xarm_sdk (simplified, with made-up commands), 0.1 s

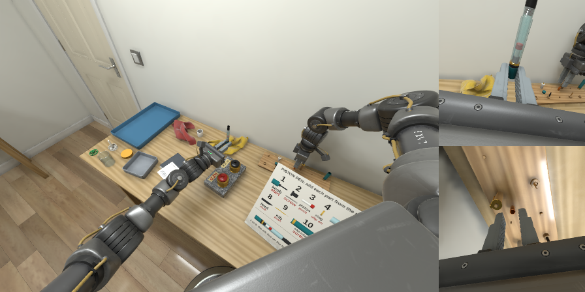R 461 -569 59, 0 0 -100, -55 84 0, 22. L 598 -237 194, 43 -90 0, -90 -43 0, 12. Base. Head -20 48. Camera 124 -27 749, 63 -23 -74, -34 -94 0
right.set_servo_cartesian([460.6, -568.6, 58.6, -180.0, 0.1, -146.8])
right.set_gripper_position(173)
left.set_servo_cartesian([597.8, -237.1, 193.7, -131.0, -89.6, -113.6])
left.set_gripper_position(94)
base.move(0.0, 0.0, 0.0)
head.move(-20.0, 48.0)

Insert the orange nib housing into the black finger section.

right.set_servo_cartesian([461.2, -567.8, 49.8, -180.0, 0.1, -146.8])
right.set_gripper_position(176)
left.set_servo_cartesian([598.0, -237.1, 193.7, -136.1, -89.6, -108.4])
left.set_gripper_position(3)
base.move(0.1, 0.0, 0.0)
